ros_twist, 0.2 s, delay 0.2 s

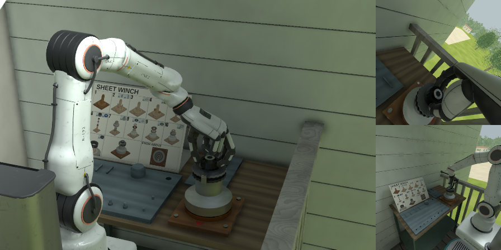R 528 -208 201, 1 0 -100, 19 -98 1, 50, tips 22 30 177, 34 101 179, 9 101 178, -15 61 79, -31 60 72. Base. Camera -803 -580 952, 86 29 -42, 32 -95 1

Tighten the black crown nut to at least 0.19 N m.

twist: {linear: {x: 0.001, y: -0.001, z: 0.002}, angular: {x: -0.01, y: 0.00, z: -2.03}}
gripper: {position: 0.035}
thumb: {thumb_x: 0.000, thumb_y: 0.000, thumb_z: 0.000}
index: {index_x: 0.000, index_y: 0.000, index_z: 0.000}
middle: {middle_x: 0.000, middle_y: 0.000, middle_z: 0.000}
ring: {ring_x: 0.000, ring_y: 0.000, ring_z: 0.000}
little: {little_x: 0.000, little_y: 0.000, little_z: 0.000}
cmd_vel: {linear: {x: 0.000, y: 0.000}, angular: {z: 0.00}}
